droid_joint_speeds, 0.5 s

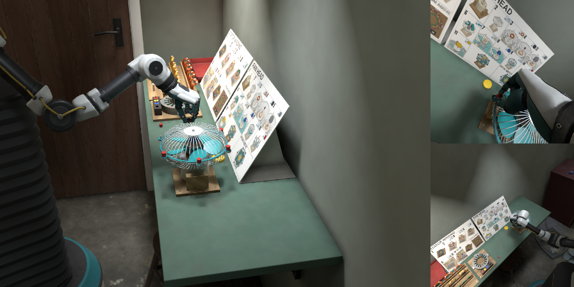R joints 27 23 88 9 -80 20, 558 -416 174, 0 -1 -100, 92 -38 0, 1, tips 15 37 124, 16 59 125, 7 45 63, -10 42 56, -22 41 51. Torso joints 439. Base. Camera -88 -1585 848, 47 73 -50, 84 -54 -1

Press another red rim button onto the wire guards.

[-0.04, -0.01, 0.02, -0.02, 0.04, 0.02, 1.00, 0.000, 0.000, 0.000, 0.000, 0.000, 0.000, 0.000, 0.000, 0.000, 0.000, 0.000, 0.000, 0.000, 0.000, 0.000, 0.000, 0.000, 0.000, 0.000]
